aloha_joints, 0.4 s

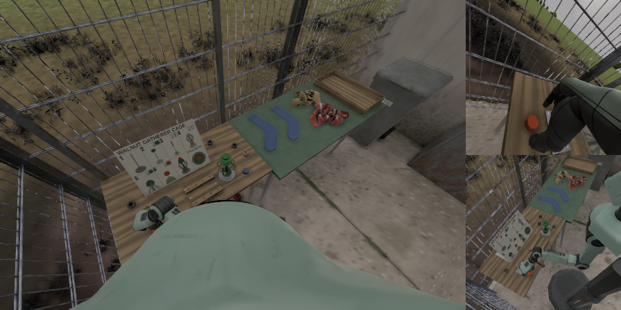R joints -44 -7 107 26 -74 -45, 301 356 62, 0 0 -100, 3 100 0, 45, tips 20 12 149, 20 99 150, 8 52 89, -14 48 79. Torso joints 781. Base. Camera 101 -7 929, 55 -6 -83, -10 -99 0
[-0.776, -0.118, 1.870, 0.451, -1.284, -0.787, 0.39, 0.020, 0.012, 0.149, 0.020, 0.099, 0.150, 0.008, 0.052, 0.089, -0.014, 0.048, 0.079, 0.781, 0.000, 0.000, 0.000]

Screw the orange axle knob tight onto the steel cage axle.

[-0.779, -0.119, 1.773, 0.465, -1.196, -0.830, 0.28, 0.020, 0.020, 0.149, 0.020, 0.091, 0.150, 0.008, 0.052, 0.089, -0.014, 0.048, 0.080, 0.781, 0.000, 0.000, 0.000]
